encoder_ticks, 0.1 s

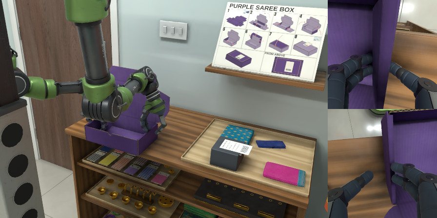R joints -10 3 90 -33 -97 -84, 478 -197 88, 0 12 -99, -1 99 12, 30, tips 0 -24 145, 12 23 147, -12 23 147. L joints -26 4 79 -32 -92 -59, 471 88 27, 14 -13 -98, 0 99 -13, 21, tips 0 16 143, 12 -23 146, -12 -21 146. Torso joints 726. Base. Camera -563 -772 715, 82 41 -41, 46 -89 3
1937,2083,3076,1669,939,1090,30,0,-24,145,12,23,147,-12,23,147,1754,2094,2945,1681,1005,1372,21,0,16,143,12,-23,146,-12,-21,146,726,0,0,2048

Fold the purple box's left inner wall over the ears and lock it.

1932,2084,3062,1662,945,1100,33,0,-24,145,12,28,149,-12,23,148,1771,2083,2960,1703,1025,1354,6,0,5,139,12,-10,142,-12,-5,141,725,0,0,2048
